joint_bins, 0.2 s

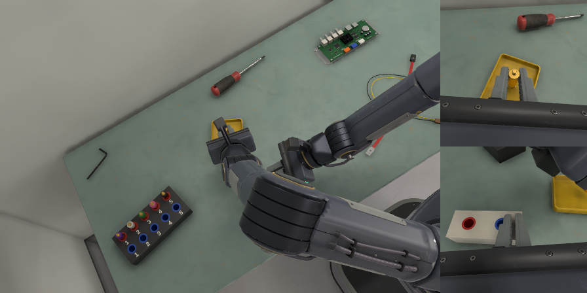R joints -43 80 4 80 148 17 1, 429 348 50, 26 78 -57, 95 -32 0, 5. L joints 37 44 7 99 115 19 16, 590 371 68, 76 -17 -63, -22 -98 0, 15. Torso joints 540. Camera 157 481 966, 41 -8 -91, -50 -86 -15

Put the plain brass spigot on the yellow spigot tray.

128 128 128 128 128 128 128 17 127 130 126 128 130 130 125 1 128
